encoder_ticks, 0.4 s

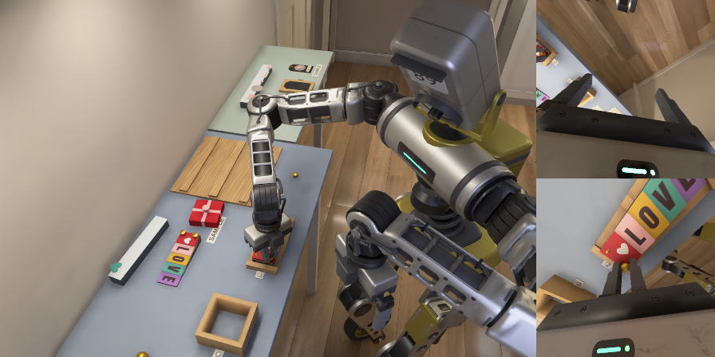R joints 79 36 -92 106 -101 84 149, 410 -117 48, 0 0 -100, -98 -20 0, 15. L joints 116 51 -93 117 113 -98 67, 358 187 269, 0 0 -100, 0 100 0, 110. Torso joints 436. Base. Camera 641 518 952, -26 -68 -68, -92 40 -5
2946,2460,999,3257,896,3002,3746,15,3371,2631,995,3382,3334,930,2815,110,436,0,0,2048

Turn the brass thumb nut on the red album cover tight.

2949,2460,995,3257,899,3000,3665,25,3371,2631,995,3382,3334,930,2815,110,435,0,0,2048
